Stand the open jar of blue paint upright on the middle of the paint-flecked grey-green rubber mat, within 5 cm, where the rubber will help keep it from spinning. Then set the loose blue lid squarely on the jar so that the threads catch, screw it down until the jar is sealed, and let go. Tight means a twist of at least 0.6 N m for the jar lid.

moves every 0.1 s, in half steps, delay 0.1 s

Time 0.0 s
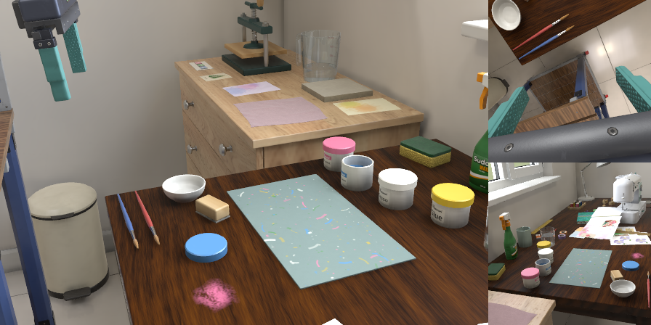C524 R438552438507599508508507401110e336422465

hold
R510504504500498498500
R528512512500498492495
R558524525498494486500
R585536537498492478492
R609546550498488472500
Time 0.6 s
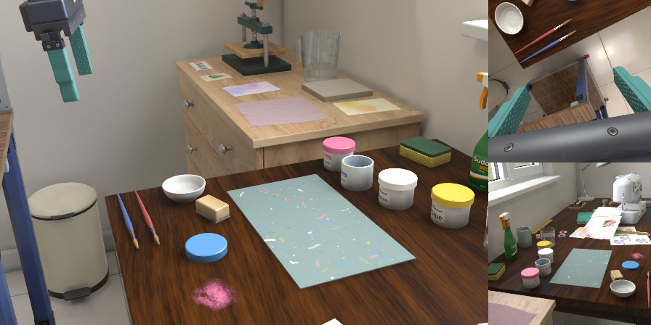C524 R441553440510599508509507401105e338423466

R621552556499488468496
R629554560499488466500
R631554560501488464497
R633554560503488464500
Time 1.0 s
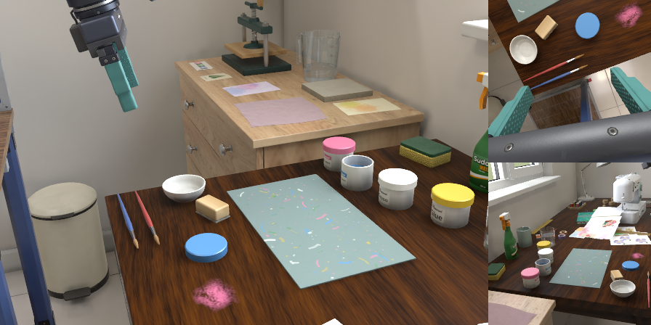C524 R459561448524597508517504401098e350428471

R633554562503486464496e588542489
R635554562505486464500e592544474
R633554564507486464497e595544454
R629550560507488464500e593546442
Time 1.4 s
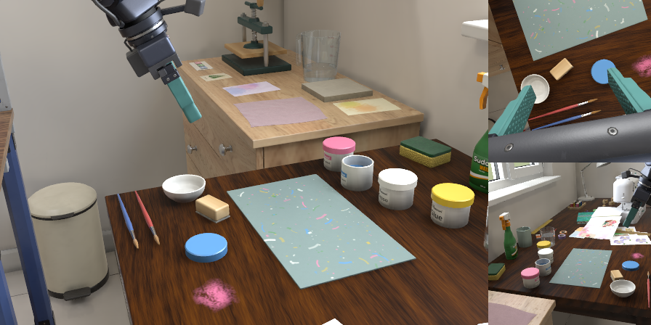C524 R480570458541590511524501403091e364434471

R619546556509490468500e589548443
R611544554508490470496e585552455
R607542552508490472500e583556467
R605542552508490472497e580564507
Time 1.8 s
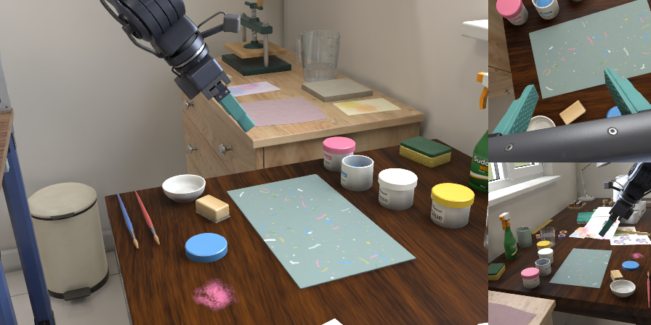C524 R499578467555581518531500405084e378442464

R609544552508490472500e581578543
R617548558510488470500e583592567
R625552560512488470500e587604571
R627558560512488470497
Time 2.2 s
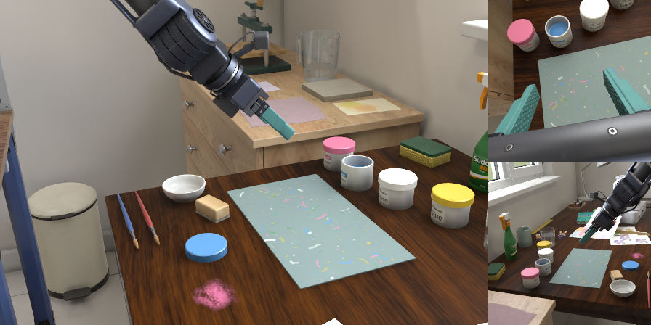C524 R516585476565572525536500407081e391453467

R619566558510492476500
R609574554508494482500
R589572543
R567562531
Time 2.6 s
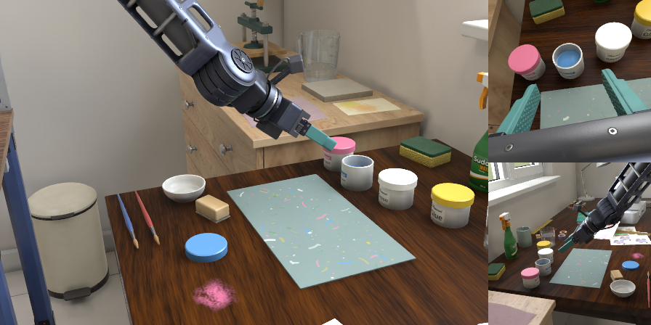C524 R535595485572561532541500409078e405471475

R544542521
hold
hold
hold
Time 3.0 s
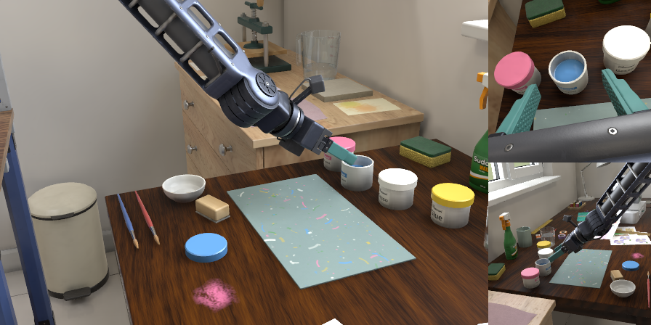C524 R544604489573559533541500409078e412481477

hold
hold
R508508506
R518518512
R532534521e522544512
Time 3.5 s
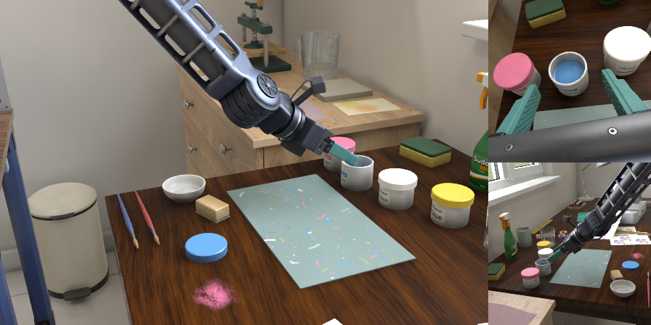C524 R545604489573559533541500409078e412482477

R544546525
R550550527
R550550525
R544540521
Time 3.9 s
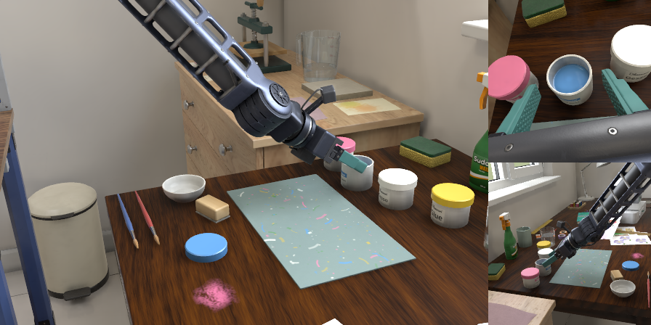C524 R551610493573559533541500409078e416490478

R534530517
hold
R510508506
R504502502
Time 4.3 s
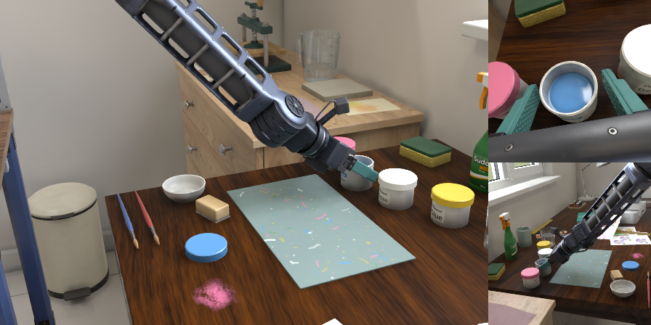C524 R557616495573559533541500409078e420498478

R502500500500500498460
R500500500500500498460
R500500500500500500460
R500500500500500500460
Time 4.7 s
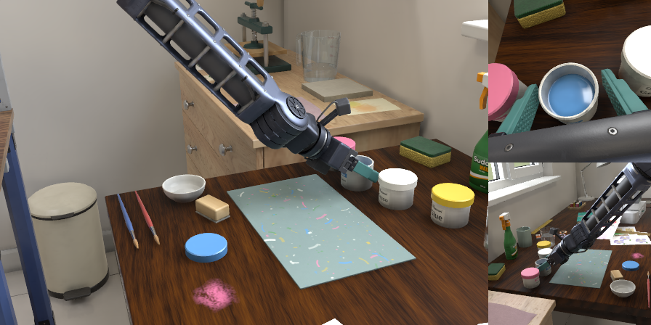C524 R557616496574559533541500409068e420498478

R500500500500500500490
R500500500500500500490
R500500500500500500490
hold
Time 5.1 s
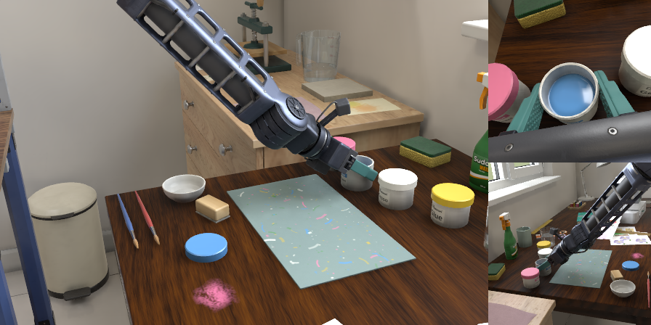C524 R557616496574559533541500409061e420498478

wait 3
R500484500
R498466498
R490442486500502500500e480452496
R476430470500508500500
R457440441500516500500
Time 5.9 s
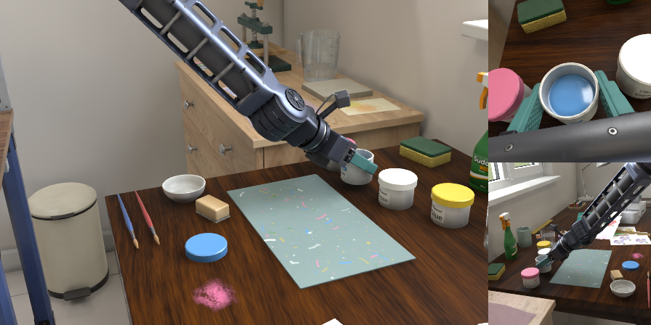C524 R556611495574559533541500409061e419495478

R439462419500522500500
R428482401500526500500
R422492393500528500500
R420498391500530500500e463462539
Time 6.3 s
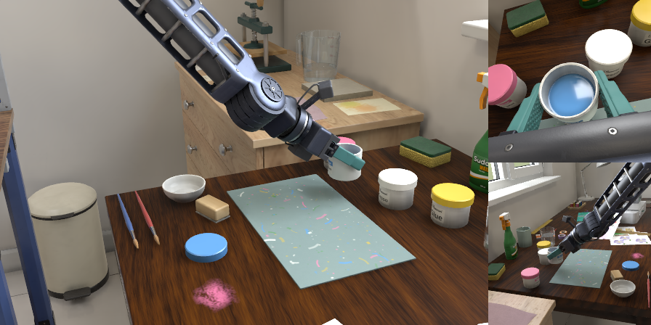C524 R547605482577559525530500405061e413485480

R422500391500530500500e467470539
R424510397500528500500e473482540
R432518405498526500500
R449538431498520500500
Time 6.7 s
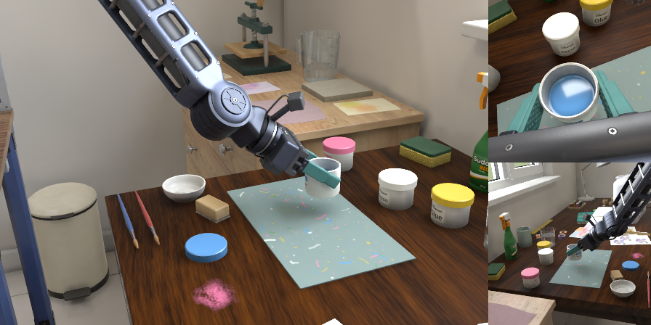C524 R535605466580558513515500401061e407479486

R471554458
R486556482
R494546492
R498528498
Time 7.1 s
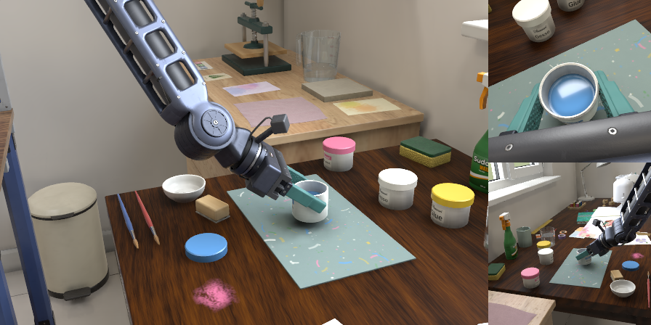C524 R530613458581559506508500400061e408483490

hold
hold
hold
R500502500500500500535
hold
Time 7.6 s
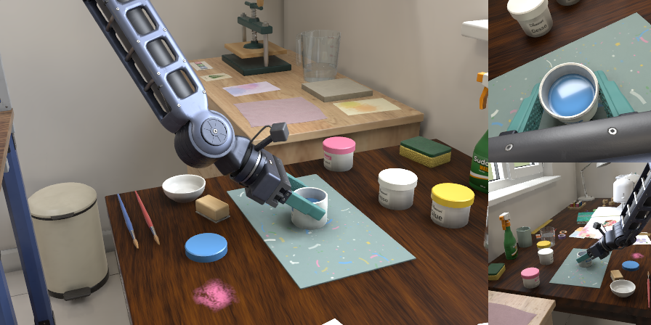C524 R529615458581559507508500400061e409485491

hold
hold
hold
hold
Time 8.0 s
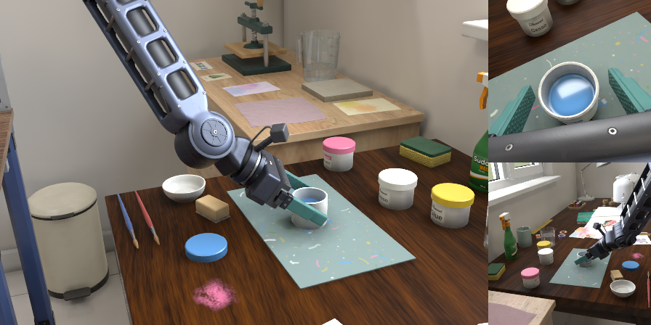C524 R529616458581559507508500400096e409486491

R498496500
R492484500
R482466500
R466440497
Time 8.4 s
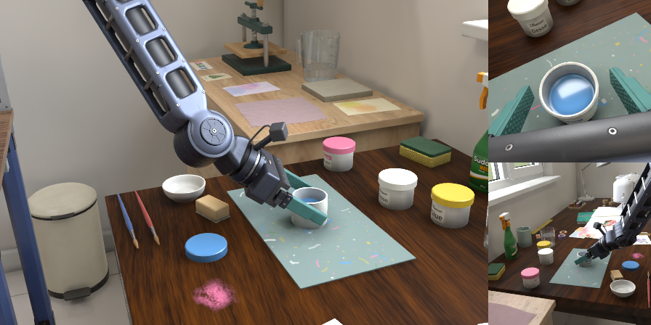C524 R529615458581559507508500400096e409485491

R450420495498498504500
R428416485486488516500
R416430475472478528500
R426454473469474532500
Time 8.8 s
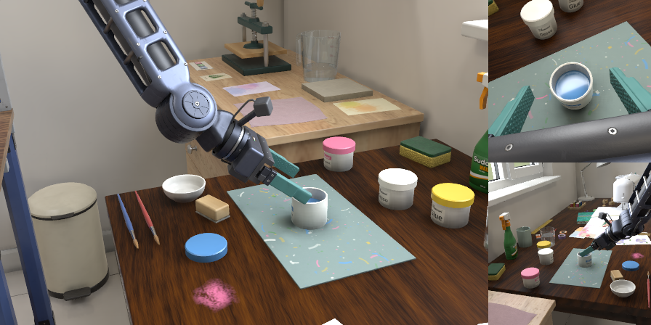C524 R521603457578562507511497401096e402474488

R446478477474478528500
R464492481480482522500
R472500486484484518500
R476500488486484516500e493474442
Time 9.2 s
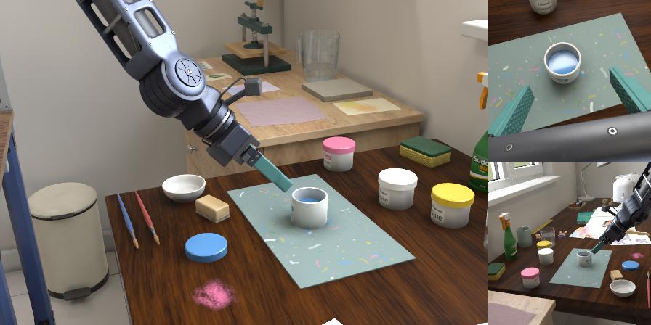C524 R512599454568573506524485404096e396461477

R476502488488484516500
R476502490488484516500
R476504488488486516500
R480500488488486514500e495482436
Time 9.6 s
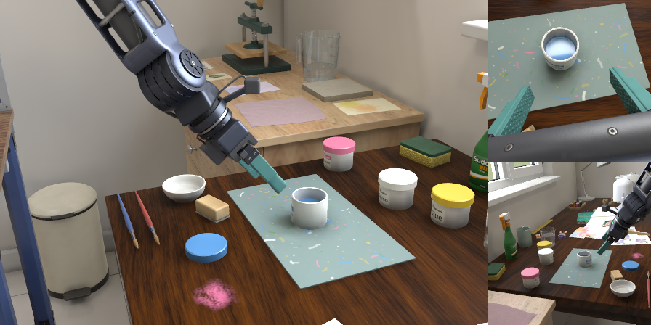C524 R508600452561579506534481408096e395457467

R480500488486484514500e494494508
R472500486484478520500e491508576
R458502479482472528500e490516608
R448502475479466534500e492520606
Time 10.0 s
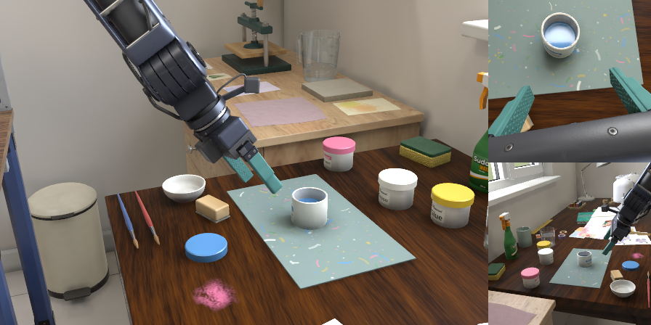C524 R505600450553585505545477413096e394455464

R444502471477462536500
R435504467475454542500
R417508457473438556500
R407524450475428564500
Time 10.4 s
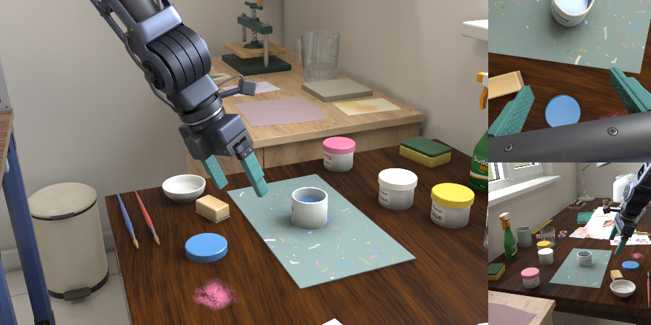C524 R495600445534594504567479429096e393458479

R411546451479432560500
R431564461487448546500
R458564477494468528500e540548505
R480552490
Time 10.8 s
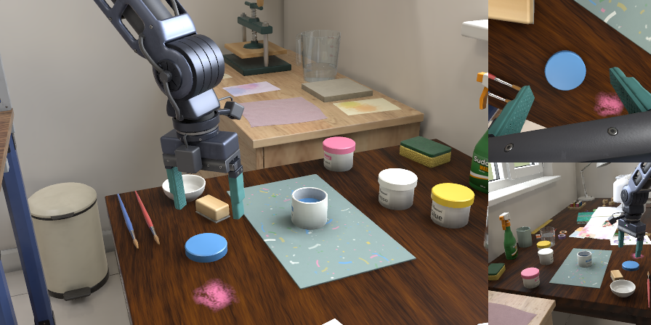C524 R482607438504600500590497458096e397464483

R494530498
hold
hold
hold
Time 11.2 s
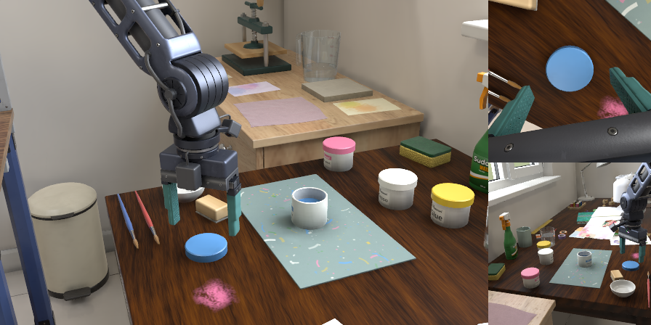C524 R481612438500600500592500462096e401469483

hold
R502512502
R502526502
R502544502
R502552502
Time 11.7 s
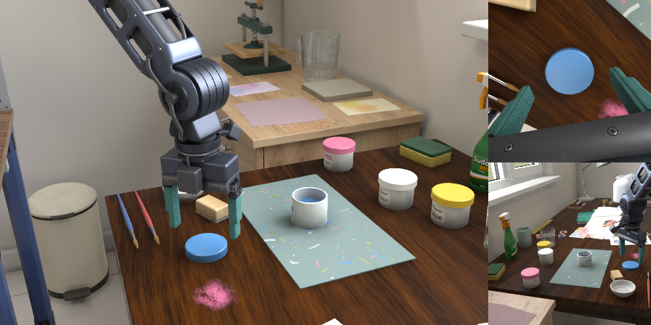C524 R481615438500600500592500462096e401470483

R500550502
R500540502
R500526500
hold
